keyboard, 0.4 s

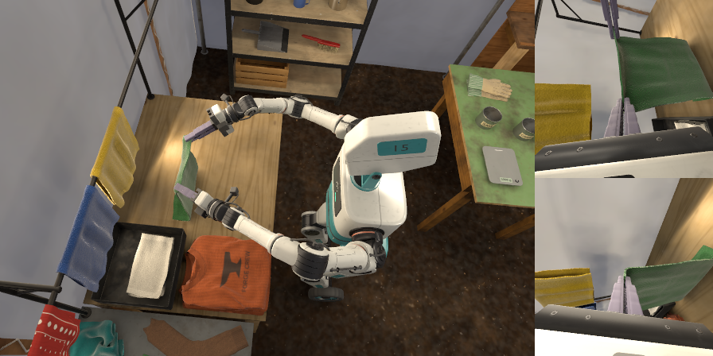R -235 1157 748, -86 33 -39, 37 93 -2, 3. L -247 1159 542, -77 32 55, 37 93 -2, 4. Base. Camera 2304, 5 89 45, 100 -6 0

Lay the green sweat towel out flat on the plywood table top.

R> d34 f34 s1 l2 x2 L> d33 f35 s2 l2
